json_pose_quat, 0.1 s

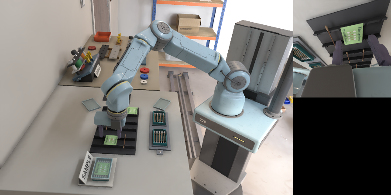R 623 -166 51, 0 0 -100, 64 -77 0, 52. Camera 1060 328 639, -64 -54 -54, -67 74 5
{"arm": {"position": [0.623, -0.166, 0.051], "rotation": [0.001, 0.941, 0.338, 0.001], "gripper": 0.052}}

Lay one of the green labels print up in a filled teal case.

{"arm": {"position": [0.623, -0.166, 0.035], "rotation": [0.001, 0.941, 0.338, 0.000]}}
